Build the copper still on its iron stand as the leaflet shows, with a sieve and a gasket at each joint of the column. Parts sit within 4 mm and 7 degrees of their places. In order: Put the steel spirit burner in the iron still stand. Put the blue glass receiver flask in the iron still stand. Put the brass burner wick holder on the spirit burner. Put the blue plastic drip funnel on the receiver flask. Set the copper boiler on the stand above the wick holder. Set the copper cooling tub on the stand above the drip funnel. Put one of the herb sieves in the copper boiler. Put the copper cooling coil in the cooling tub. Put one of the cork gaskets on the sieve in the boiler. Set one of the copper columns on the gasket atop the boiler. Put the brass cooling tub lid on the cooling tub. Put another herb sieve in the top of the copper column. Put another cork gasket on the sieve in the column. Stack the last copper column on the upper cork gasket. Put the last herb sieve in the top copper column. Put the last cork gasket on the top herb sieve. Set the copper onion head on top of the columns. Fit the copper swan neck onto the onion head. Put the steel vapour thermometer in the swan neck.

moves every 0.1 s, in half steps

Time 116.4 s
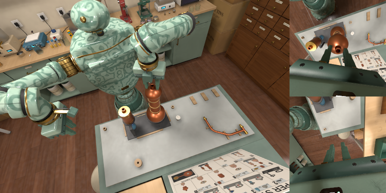C555 R413618293499600501529501404022e348586315 L493612334501600502597500477036e533578390

hold
L501488503
L501470503
L511458504
L534460510501504503500
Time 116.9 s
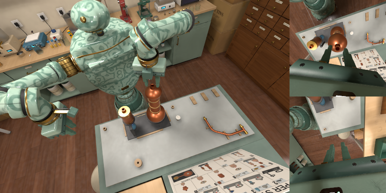C555 R413618293499600501529501404022e348586315 L494607334501600502597500477036e532575391

L561482518501506503500
L585510524502510505500
L594536525502510505500
L592552524501510507500
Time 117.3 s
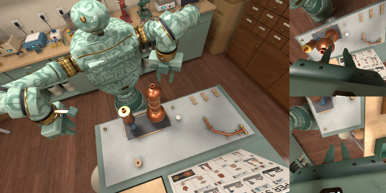C555 R413618293499600501529501404022e348586315 L510608339497600503596504471036e540576400

L584564522502512505500
L577572522502512505500
L573576520502510505500
L572578519501510507500
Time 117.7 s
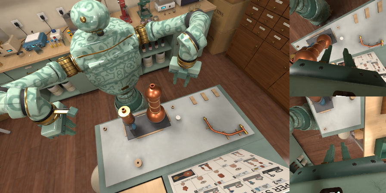C555 R413618293499600501529501404022e348586315 L526623343493600504593508463036e550586409

L570580518502510505500
L569580520502510505500
L567578519500510504500
L570578518499510506500
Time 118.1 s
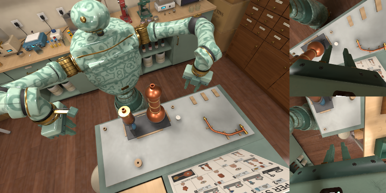C555 R413618293499600501529501404022e348586315 L541640347488599505589513456036e556595416

L570582518501510507500
L570580518502510505500
L569580520500510504500
L569578520500510504500
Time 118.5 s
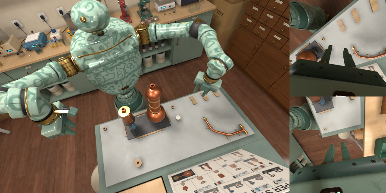C555 R413618293499600501529501404022e348586315 L555657351484598507585518450036e558604419

L569580520500510504500
L570580518500510504500
L570580518499512506500
L568578517499512506500
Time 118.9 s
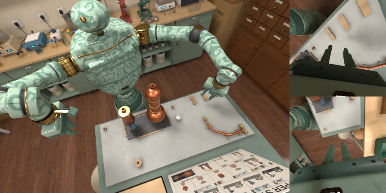C555 R413618293499600501529501404022e348586315 L570674355479597508579522443036e559611419

L562570516500510504500
L551558512501506503500
L532536509500504500500
L514514503
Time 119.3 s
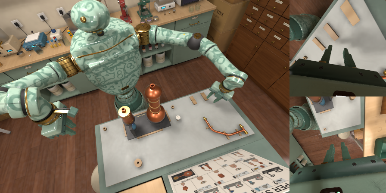C555 R413618293499600501529501404022e348586315 L581686358476597510576525439036e557617413

hold
L498498499500500500500
hold
hold
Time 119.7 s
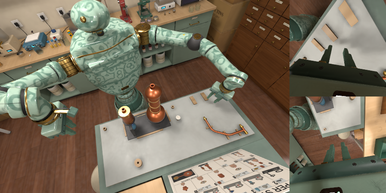C555 R413618293499600501529501404022e348586315 L581687358477597510575524439036e557618413

B500502498
B499507493
B499514486
B498522479
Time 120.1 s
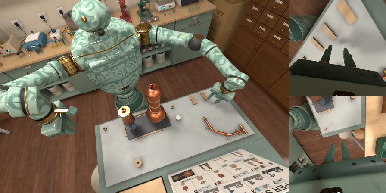C555 R412618295499600501527501404022e348586318 L582686356477597510574524438036e559618412

B498530472
B497537465
B497544459
B497548455
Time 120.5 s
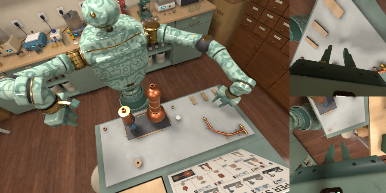C555 R413618304499600501518501402022e351586334 L587686348478597512568524431036e569618406

B497552450
B497556446
B497559444
B497560444
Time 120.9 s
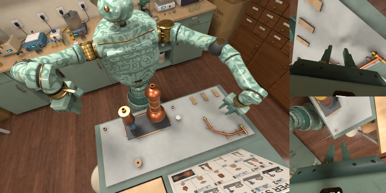C555 R414618318499600501503501400022e357586357 L593686336480597515557524421036e584618395

B497559444
B497558445
B497555447
B497552451
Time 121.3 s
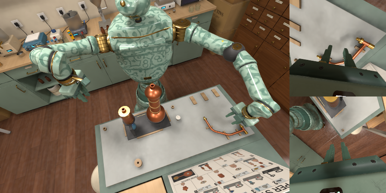C555 R418618332499600501487501401022e368586379 L597687321483597518543524413036e598618382

B497547455
B497542460
B497535466
B497529473
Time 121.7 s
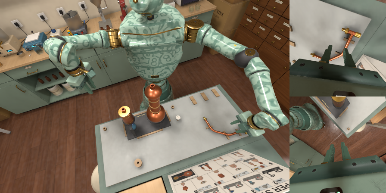C555 R422618343499600501475501403022e378586395 L599687311485597520533524409036e607618370

B498521480
B499513488
hold
hold
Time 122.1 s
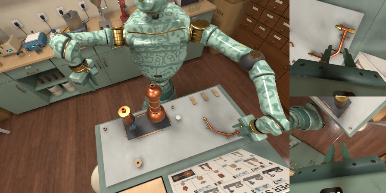C555 R424618346499600501472501404022e382586400 L600687307486597521529524407036e609618366

hold
hold
hold
hold
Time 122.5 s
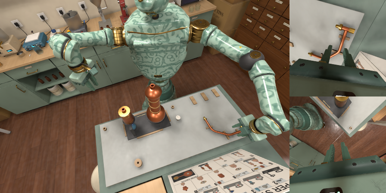C555 R424618346499600501472501404022e382586400 L599687307486597521529524408036e609618367

hold
L494518494500502500489
L491538491502504501500
L492542493
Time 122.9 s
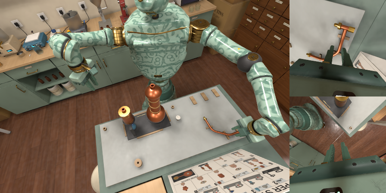C555 R424618346499600501472501404022e382586400 L598690306486597522528525407025e606620365

L497532496500502500500
L500516500
hold
L500500500
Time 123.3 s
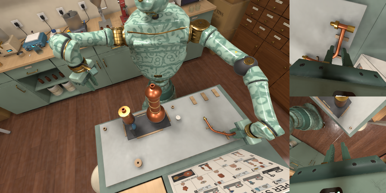C555 R424618346499600501472501404022e382586400 L598695306486597522527525407025e604623364

hold
hold
L501498503500500500475
hold
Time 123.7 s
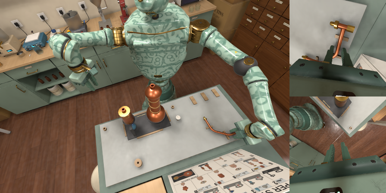C555 R424618346499600501472501404022e382586400 L598695305486597522527525407014e604623364

hold
hold
L500498500
L500488500
L497472501
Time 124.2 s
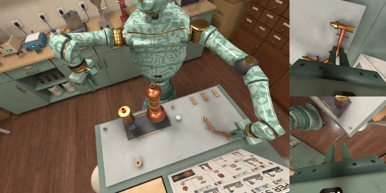C555 R424618346499600501472501404022e382586400 L598694305486597522527525407011e604622364

L482450499497500498500
L462432495490500497500
L438424493486500497500
L421426490481500497500
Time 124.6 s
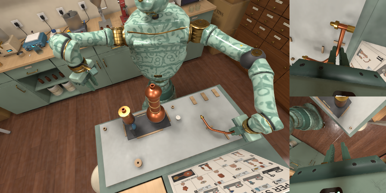C555 R424618346499600501472501404022e382586400 L589680304489598514528516405011e609615366

L413428488480500496500
L412426485480500496500
L413426488480500496500
L413428488480500496500
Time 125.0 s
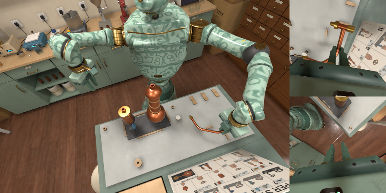C555 R424618346499600501472501404022e382586400 L571666301494600498528500404011e609608366

L411426487480500496500
L414426486480500496500
L414426486480500496500
L413426488480500496500
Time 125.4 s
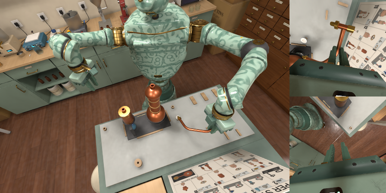C555 R424618346499600501472501404022e382586400 L553651298498599484528485405011e602601363

L411424492480500496500
L411424496478500495500
L413426504478500495500
L415428512479500493500
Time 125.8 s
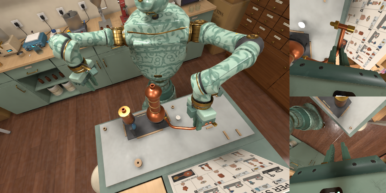C555 R424618346499600501472501404022e382586400 L534635297502595468528469409011e591592359

L417430522481500494500
L416430531478500495500
L418432541478500495500
L420436549480500496500
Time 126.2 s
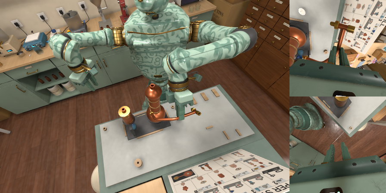C555 R424618346499600501472501404022e382586400 L517621304507589454526454415011e580583359

L422436555481500494500
L423438556481500494500
L423438556479500493500
L423438556479500493500
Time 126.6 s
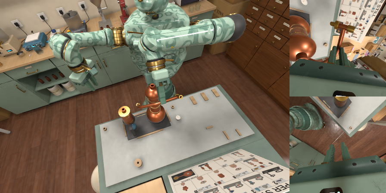C555 R424618346499600501472501404022e382586400 L501609315511580442523441423011e567572363

L423436556481500494500e426458530
L422438558480500496500
L422438558480500496500
L426438555481500494500
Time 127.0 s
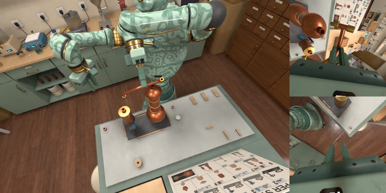C555 R424618346499600501472501404022e382586400 L485596326515571431521429432011e551563370

L437446547482500495500
L455462537486500497500
L475478520
hold
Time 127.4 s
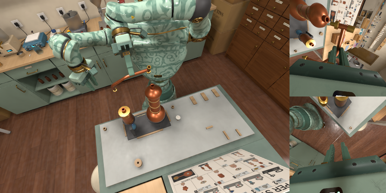C555 R424618346499600501472501404022e382586400 L476589332517565425519424438011e540558379

hold
hold
L501506498489500496500
L503512495477500492500
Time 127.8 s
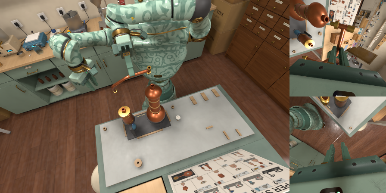C555 R424618346499600501472501404022e382586400 L477590332518560422518420442011e540558379

L506518494469502490500
L507520492465502490500
L507522492463502489500
L504522493466500488500
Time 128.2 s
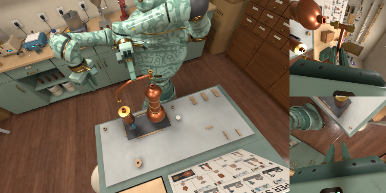C555 R424618346499600501472501404022e382586400 L478595330520538410510407464011e538558380

L502522497471500491500e474496518
L503524499479500493500e477498517
L504520500489500496500
L503522499
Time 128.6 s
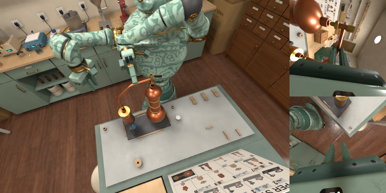C555 R424618346499600501472501404022e382586400 L478600329522524406506403476011e533558383

L500522500
L499524502
L501514503
hold
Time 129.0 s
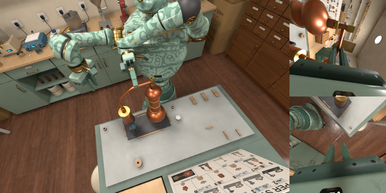C555 R424618346499600501472501404022e382586400 L478604329522524406505403476011e532559382

hold
hold
L499500502497500501533
hold
L501500503500500500500
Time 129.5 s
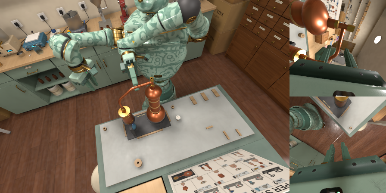C555 R424618346499600501472501404022e382586400 L478604329522524405506403477044e532559382

L502498501
L501498503
L497494519
L495492538
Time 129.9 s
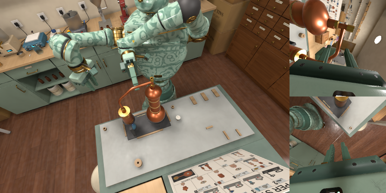C555 R424618346499600501472501404022e382586400 L478603330522524405506403476044e532559382

L510498551507500504500
L531512556515498506500
L555534553522496510500
L570556551527494513500
